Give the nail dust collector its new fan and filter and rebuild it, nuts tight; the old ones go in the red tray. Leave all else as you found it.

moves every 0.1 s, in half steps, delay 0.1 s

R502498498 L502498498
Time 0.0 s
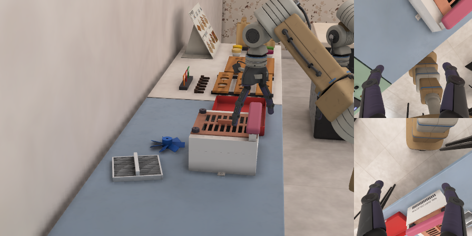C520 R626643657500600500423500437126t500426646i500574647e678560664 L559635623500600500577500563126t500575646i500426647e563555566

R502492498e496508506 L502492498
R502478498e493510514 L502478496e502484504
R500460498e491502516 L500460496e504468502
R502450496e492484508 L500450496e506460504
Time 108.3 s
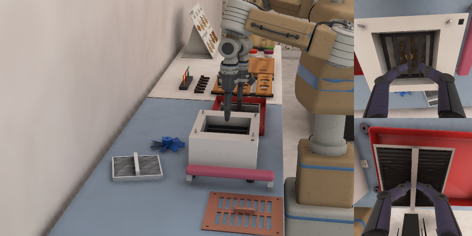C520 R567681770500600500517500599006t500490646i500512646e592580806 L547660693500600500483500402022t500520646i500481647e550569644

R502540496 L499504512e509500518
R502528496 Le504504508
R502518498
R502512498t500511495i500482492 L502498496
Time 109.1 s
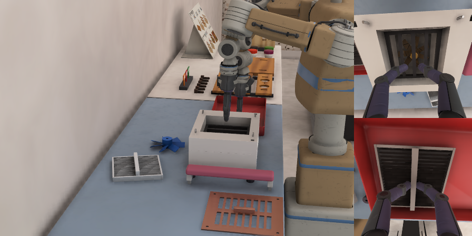C520 R567690770500600500517500599010t500488646i500514647e590586805 L547661695500600500482500402022t500520646i500481647e551569646

Rt500492500i500506500
Rt500494500i500504500
Ri500502500
hold
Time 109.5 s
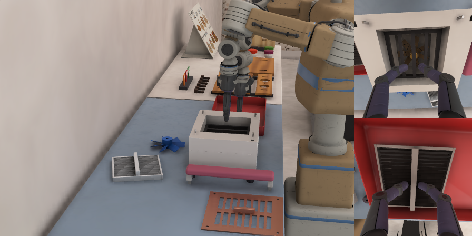C520 R567690770500600500517500599022t500480646i500519646e590586805 L547661695500600500482500402022t500520646i500481647e551569646

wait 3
R500498494 L500498494
L500498492
hold
hold
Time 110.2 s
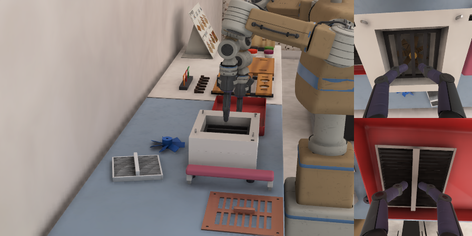C520 R567690769500600500517500599022t500480646i500519646e590586804 L547661695500600500482500402022t500520646i500481647e551569645

R502496498
hold
L502506498
L502514496
L502530496
L502542496
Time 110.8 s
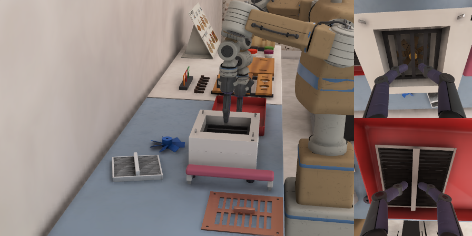C520 R567690769500600500517500599022t500480646i500519646e590586804 L547664695500600500482500402022t500520646i500481647e550572646

L504546498
L504544496
L502534496
L502520496
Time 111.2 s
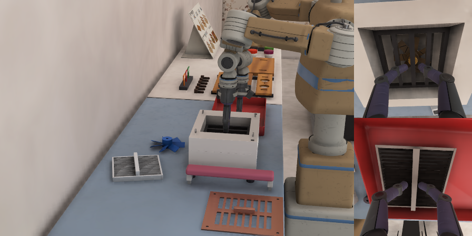C520 R567690769500600500517500599022t500480646i500519646e590586804 L547674694500600500483500402022t500520646i500481647e550579647

L502510498
L502504498t500497500i500503500
L502500498t500496500i500505500
L502500498t500496500
